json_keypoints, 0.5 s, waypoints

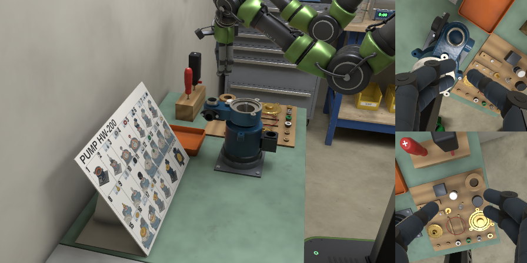R 581 -379 299, 17 -5 -98, -34 -94 -1, 54, tips 0 -37 146, 12 35 147, -12 35 147. L 592 -59 295, 0 0 -100, 27 -96 0, 13, tips 0 16 146, 12 -15 147, -12 -15 147. Base. Camera 590 1042 740, 5 -85 -52, -100 -7 2
{"right": {"points": [561.3, -372.9, 416.8, 593.9, -344.2, 299.0, 568.6, -414.0, 298.4], "thumb": [0.0, -36.5, 146.0], "index": [11.5, 35.0, 146.8], "middle": [-11.5, 34.7, 146.7]}, "left": {"points": [591.7, -58.3, 414.6, 596.5, -74.8, 294.7, 587.3, -42.6, 294.6], "thumb": [0.0, 15.7, 145.6], "index": [11.5, -14.6, 146.7], "middle": [-11.5, -15.3, 146.8]}, "base": [0.0, 0.0, 0.000]}

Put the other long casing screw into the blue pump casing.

{"right": {"points": [561.4, -375.0, 382.8, 594.1, -346.1, 265.0, 568.7, -416.2, 264.3], "thumb": [0.0, -36.6, 145.9], "index": [11.5, 35.4, 146.7], "middle": [-11.5, 35.4, 146.5]}, "left": {"points": [591.3, -58.3, 380.6, 596.5, -75.0, 260.7, 587.4, -42.4, 260.5], "thumb": [0.0, 15.9, 145.6], "index": [11.5, -14.9, 146.8], "middle": [-11.5, -15.4, 146.5]}, "base": [-0.2, 0.0, 0.000]}
